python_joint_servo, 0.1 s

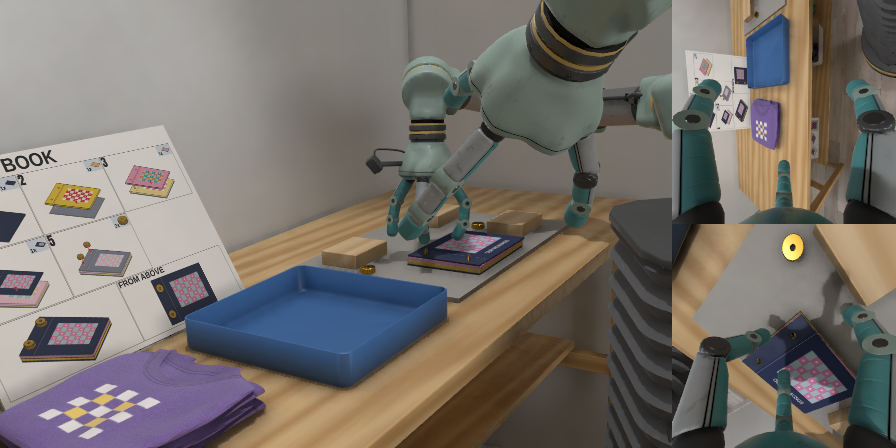R joints 72 62 -62 106 -132 122 -80, 461 -345 65, 2 12 -99, -18 -98 -13, 87, tips 0 -26 146, 67 39 146, -43 25 146. L joints 139 -9 112 116 19 134 34, 405 289 283, 33 -66 -68, -91 -2 -41, 142, tips 0 82 147, 71 -41 147, -71 -41 147. Torso joints 256. Base. Camera 441 946 411, 13 -96 -24, -99 -12 -5
right.servo_j([1.264, 1.088, -1.079, 1.850, -2.305, 2.128, -1.390])
right.gripper.move(0.087)
right.move_thumb(0.000, -0.026, 0.146)
right.move_index(0.067, 0.039, 0.146)
right.move_middle(-0.043, 0.025, 0.146)
left.servo_j([2.430, -0.151, 1.947, 2.022, 0.339, 2.333, 0.585])
left.gripper.move(0.142)
left.move_thumb(0.000, 0.082, 0.147)
left.move_index(0.071, -0.041, 0.147)
left.move_middle(-0.071, -0.041, 0.147)
torso.move(0.256)
base.move(0.000, 0.000, 0.000)

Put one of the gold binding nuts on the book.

right.servo_j([1.330, 1.027, -1.154, 1.780, -2.334, 2.141, -1.550])
right.gripper.move(0.079)
right.move_thumb(0.000, -0.026, 0.147)
right.move_index(0.068, 0.039, 0.146)
right.move_middle(-0.032, 0.019, 0.146)
